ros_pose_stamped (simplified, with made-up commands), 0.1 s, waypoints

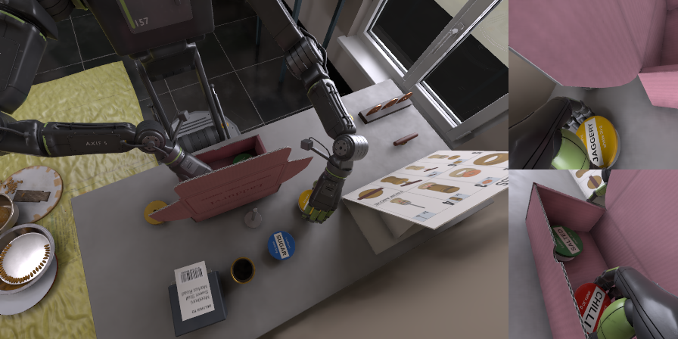R 441 -56 24, 0 0 -100, 80 60 1, 70, tips 15 6 124, 21 91 125, 4 90 126, -12 85 122, -27 87 109. L 644 217 21, -1 0 -100, -68 73 1, 79, tips 15 1 124, 21 -95 125, 4 -90 125, -13 -89 122, -28 -94 107. Base. Camera 720 -49 721, -32 20 -92, 42 90 5
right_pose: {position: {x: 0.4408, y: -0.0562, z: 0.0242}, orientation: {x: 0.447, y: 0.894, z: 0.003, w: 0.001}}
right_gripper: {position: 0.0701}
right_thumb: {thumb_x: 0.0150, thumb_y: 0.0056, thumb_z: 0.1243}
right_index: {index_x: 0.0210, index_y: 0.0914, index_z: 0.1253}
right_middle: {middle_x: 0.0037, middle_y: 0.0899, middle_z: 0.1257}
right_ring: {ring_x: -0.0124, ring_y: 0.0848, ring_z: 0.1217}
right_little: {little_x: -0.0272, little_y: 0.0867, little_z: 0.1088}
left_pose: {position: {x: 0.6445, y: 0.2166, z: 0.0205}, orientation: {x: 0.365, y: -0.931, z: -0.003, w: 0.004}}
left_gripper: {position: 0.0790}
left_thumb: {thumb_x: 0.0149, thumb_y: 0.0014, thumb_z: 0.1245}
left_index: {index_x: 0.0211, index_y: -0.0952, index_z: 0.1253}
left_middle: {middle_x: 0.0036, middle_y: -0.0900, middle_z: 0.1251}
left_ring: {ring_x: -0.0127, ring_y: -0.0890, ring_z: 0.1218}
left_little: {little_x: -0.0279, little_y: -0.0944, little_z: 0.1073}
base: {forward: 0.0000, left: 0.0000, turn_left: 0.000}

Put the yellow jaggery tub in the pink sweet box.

right_pose: {position: {x: 0.4412, y: -0.0558, z: 0.0236}, orientation: {x: 0.447, y: 0.894, z: 0.003, w: 0.001}}
right_gripper: {position: 0.0770}
right_thumb: {thumb_x: 0.0149, thumb_y: 0.0009, thumb_z: 0.1242}
right_index: {index_x: 0.0210, index_y: 0.0958, index_z: 0.1252}
right_middle: {middle_x: 0.0037, middle_y: 0.0943, middle_z: 0.1257}
right_ring: {ring_x: -0.0124, ring_y: 0.0898, ring_z: 0.1217}
right_little: {little_x: -0.0267, little_y: 0.0899, little_z: 0.1082}
left_pose: {position: {x: 0.6445, y: 0.2167, z: 0.0210}, orientation: {x: 0.366, y: -0.931, z: -0.003, w: 0.004}}
left_gripper: {position: 0.0568}
left_thumb: {thumb_x: 0.0159, thumb_y: -0.0152, thumb_z: 0.1256}
left_index: {index_x: 0.0211, index_y: -0.0852, index_z: 0.1263}
left_middle: {middle_x: 0.0036, middle_y: -0.0835, middle_z: 0.1251}
left_ring: {ring_x: -0.0127, ring_y: -0.0859, ring_z: 0.1218}
left_little: {little_x: -0.0277, little_y: -0.0876, little_z: 0.1090}
base: {forward: -0.0002, left: 0.0002, turn_left: 0.000}
